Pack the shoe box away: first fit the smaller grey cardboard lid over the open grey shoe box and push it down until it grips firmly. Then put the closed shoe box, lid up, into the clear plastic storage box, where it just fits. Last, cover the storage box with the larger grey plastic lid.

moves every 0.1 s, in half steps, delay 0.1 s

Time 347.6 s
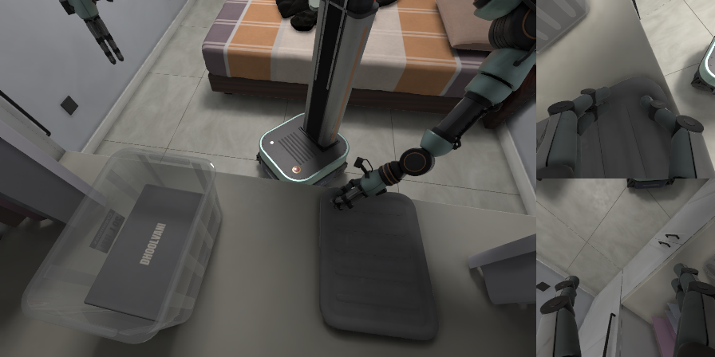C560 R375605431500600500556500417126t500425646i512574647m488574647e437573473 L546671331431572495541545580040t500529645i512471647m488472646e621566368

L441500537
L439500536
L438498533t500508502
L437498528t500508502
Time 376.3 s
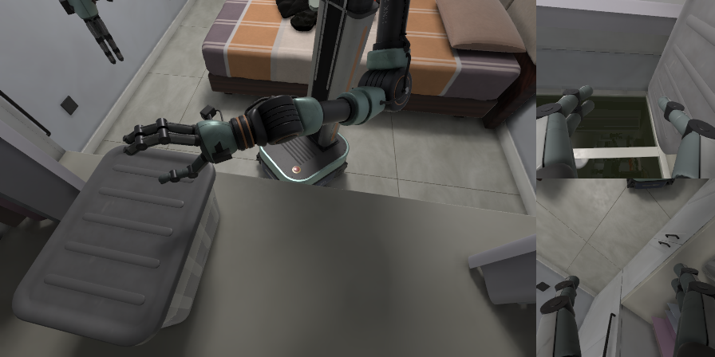C560 R375605431500600500556500417126t500425646i512574647m488574647e437573473 L448586309405505470505600501090t500555646i512447647m488447647e570601367

L557492528
L525494513498504504500
hold
hold
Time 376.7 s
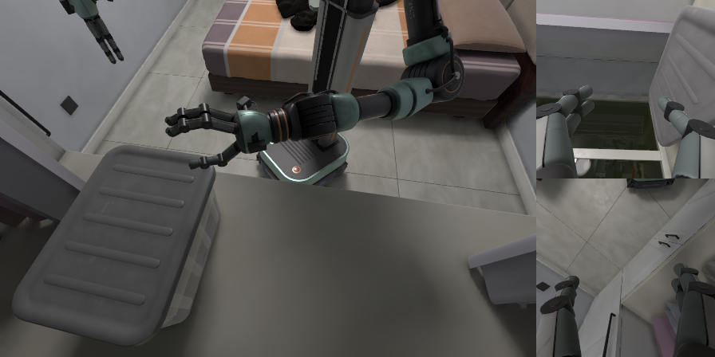C560 R375604431500600500556500417126t500425646i512574647m488574647e437573473 L461584314403500476500600500090t500555646i512447647m488447647e588593364

L499498502
hold
hold
hold
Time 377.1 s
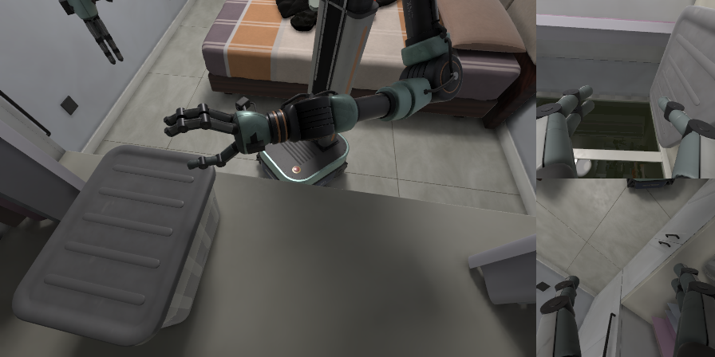C560 R374605431500600500556500417126t500425646i512574647m488574647e437573473 L460584314403500476500600500090t500555646i512447647m488447647e588594364

hold
hold
hold
hold
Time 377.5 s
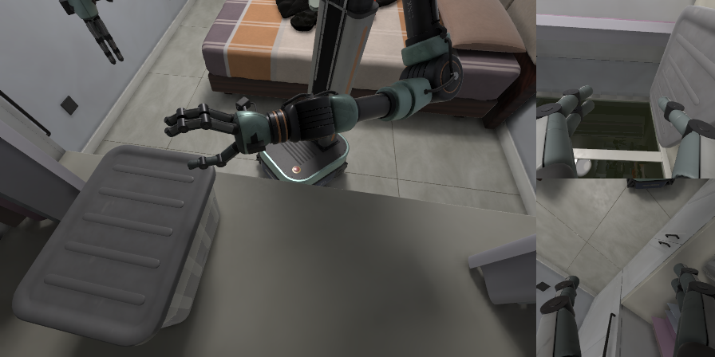C560 R375605431500600500556500417126t500425646i512574647m488574647e437573473 L460584314403500476500600500090t500555646i512447647m488447647e588594364

hold
hold
hold
hold
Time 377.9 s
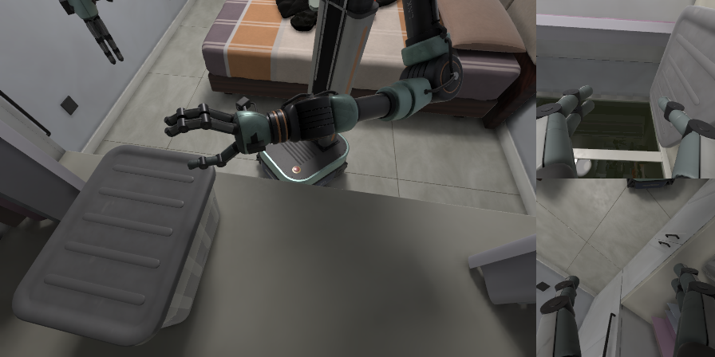C560 R375605431500600500556500417126t500425646i512574647m488574647e437573473 L460584314403500476500600500090t500555646i512447647m488447647e588594364

done
